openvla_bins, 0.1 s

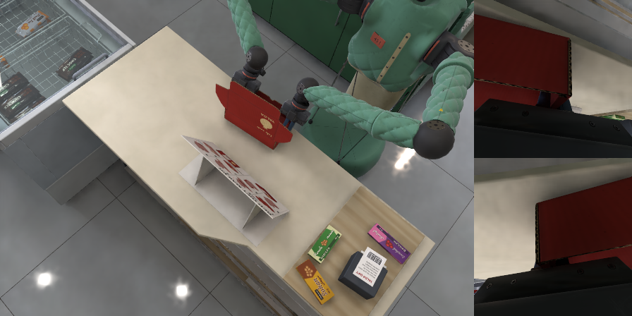R 4 -241 1727, -36 74 57, 81 55 -20, 10. L 197 -109 1673, -36 74 56, 81 55 -21, 9. Base. Camera 1499, 5 -43 -90

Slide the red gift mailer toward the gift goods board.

135 142 122 128 126 125 19 136 140 123 128 127 125 16 128 128 128
